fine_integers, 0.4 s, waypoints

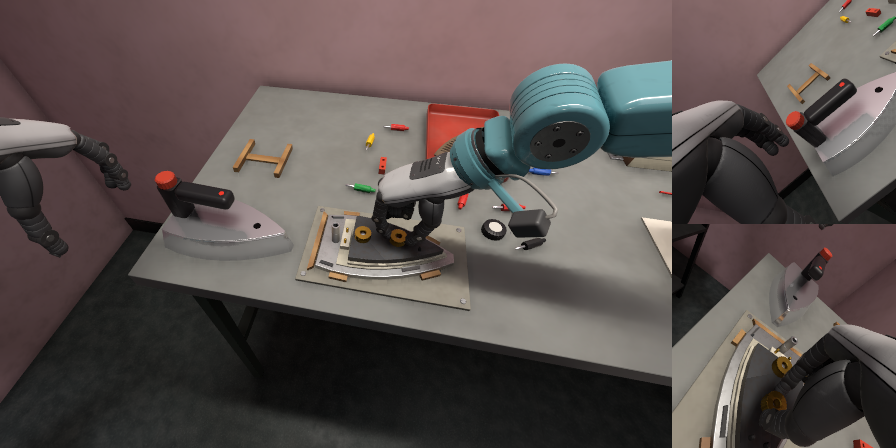R 472 -123 852, -1 0 -100, 44 90 -1, 8, tips 15 31 124, 15 63 125, 6 45 63. L 480 245 937, 0 0 -100, -96 29 0, 84, tips 15 3 124, 24 -96 125, 7 -97 125. Base. Camera 213 -7 1203, 63 -7 -77, -10 -99 0
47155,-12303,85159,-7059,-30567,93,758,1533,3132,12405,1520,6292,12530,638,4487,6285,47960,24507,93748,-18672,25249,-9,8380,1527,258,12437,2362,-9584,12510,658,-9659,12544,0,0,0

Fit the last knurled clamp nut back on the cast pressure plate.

47111,-12395,85092,-16341,-26732,31,0,1693,4488,11942,1847,4680,12049,634,4497,6288,47968,24447,93776,-18696,25232,-194,8386,1507,313,12446,2361,-9681,12539,653,-9681,12509,-42,-43,-1
